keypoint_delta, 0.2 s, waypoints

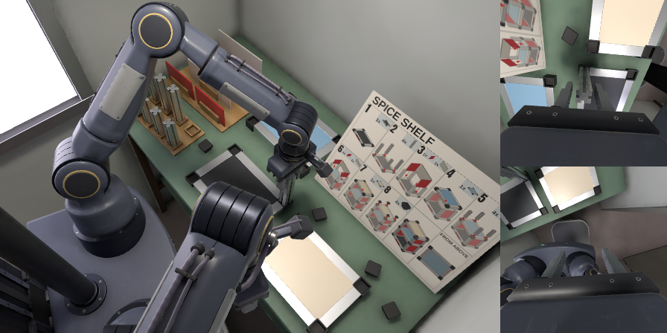R -19 599 169, 0 100 0, 40 0 -92, 70. L 95 834 487, 0 100 0, -77 0 -64, 42. Base. Camera 1746, 0 85 53, 100 0 0

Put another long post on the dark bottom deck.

R500500500 L500496500 B500500500
